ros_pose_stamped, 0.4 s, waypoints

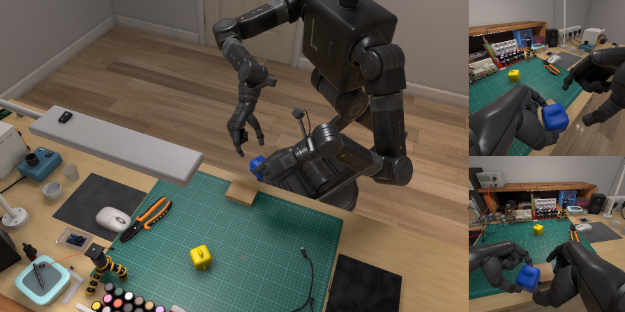R 464 236 154, -17 55 -82, 96 29 0, 41, tips 15 8 125, 15 85 125, 6 44 74, -10 40 66, -21 39 60. L 447 291 114, 16 -55 -82, -96 -28 0, 28, tips 15 -16 124, 15 -75 125, 6 -45 63, -10 -43 56, -22 -42 51. Camera 804 898 929, -27 -62 -74, -92 38 2
right_pose: {position: {x: 0.4635, y: 0.2362, z: 0.1542}, orientation: {x: -0.570, y: -0.764, z: -0.179, w: 0.243}}
right_gripper: {position: 0.0413}
right_thumb: {thumb_x: 0.0154, thumb_y: 0.0082, thumb_z: 0.1246}
right_index: {index_x: 0.0150, index_y: 0.0852, index_z: 0.1254}
right_middle: {middle_x: 0.0059, middle_y: 0.0439, middle_z: 0.0744}
right_ring: {ring_x: -0.0100, ring_y: 0.0400, ring_z: 0.0664}
right_little: {little_x: -0.0209, little_y: 0.0389, little_z: 0.0598}
left_pose: {position: {x: 0.4469, y: 0.2914, z: 0.1137}, orientation: {x: 0.764, y: -0.571, z: 0.241, w: 0.180}}
left_gripper: {position: 0.0284}
left_thumb: {thumb_x: 0.0151, thumb_y: -0.0164, thumb_z: 0.1241}
left_index: {index_x: 0.0152, index_y: -0.0746, index_z: 0.1254}
left_middle: {middle_x: 0.0060, middle_y: -0.0450, middle_z: 0.0626}
left_ring: {ring_x: -0.0101, ring_y: -0.0434, ring_z: 0.0557}
left_little: {little_x: -0.0220, little_y: -0.0419, little_z: 0.0509}

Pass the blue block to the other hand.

right_pose: {position: {x: 0.4533, y: 0.2637, z: 0.1142}, orientation: {x: -0.572, y: -0.763, z: -0.180, w: 0.243}}
right_gripper: {position: 0.0408}
right_thumb: {thumb_x: 0.0153, thumb_y: 0.0081, thumb_z: 0.1246}
right_index: {index_x: 0.0151, index_y: 0.0848, index_z: 0.1254}
right_middle: {middle_x: 0.0059, middle_y: 0.0439, middle_z: 0.0737}
right_ring: {ring_x: -0.0102, ring_y: 0.0407, ring_z: 0.0662}
right_little: {little_x: -0.0213, little_y: 0.0389, little_z: 0.0595}
left_pose: {position: {x: 0.4469, y: 0.2916, z: 0.1137}, orientation: {x: 0.764, y: -0.571, z: 0.241, w: 0.180}}
left_gripper: {position: 0.0134}
left_thumb: {thumb_x: 0.0168, thumb_y: -0.0345, thumb_z: 0.1210}
left_index: {index_x: 0.0170, index_y: -0.0573, index_z: 0.1221}
left_middle: {middle_x: 0.0060, middle_y: -0.0445, middle_z: 0.0628}
left_ring: {ring_x: -0.0104, ring_y: -0.0428, ring_z: 0.0558}
left_little: {little_x: -0.0216, little_y: -0.0419, little_z: 0.0510}
